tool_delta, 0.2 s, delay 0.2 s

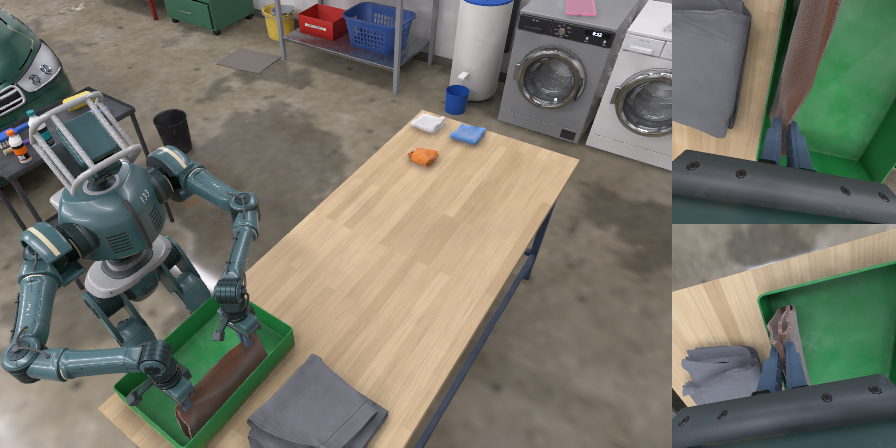R -432 1170 580, 6 100 -3, -81 6 59, 7. L -301 1173 760, 4 100 -4, -81 5 59, 8. Base. Camera 1350, -3 69 72, 100 4 0

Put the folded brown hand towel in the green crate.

R500517521505500500498 L500517521505500500497 B500500500
